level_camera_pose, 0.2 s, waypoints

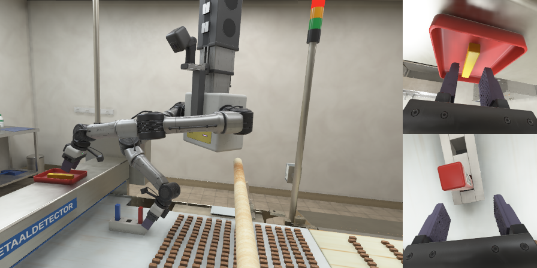R -199 554 909, -49 87 8, 16 0 99, 70. L -559 326 919, -44 90 1, -2 0 -100, 34. Base. Camera 1515, 1 16 99, 100 -6 0
R450639477451587508516500599070 L360582480456590501498500400034 B500500500

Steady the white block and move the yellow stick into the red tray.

R454629477 L362571480
